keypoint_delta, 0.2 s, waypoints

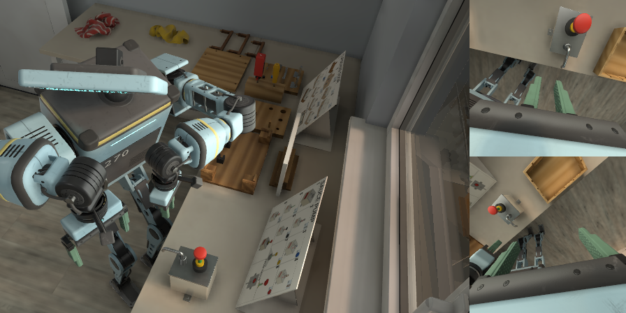R -238 779 459, 0 100 0, -67 0 -74, 110. L -127 943 673, 0 100 0, -28 0 -96, 25. Base. Camera 1234, 5 72 69, 100 -7 0

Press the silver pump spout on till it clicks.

done
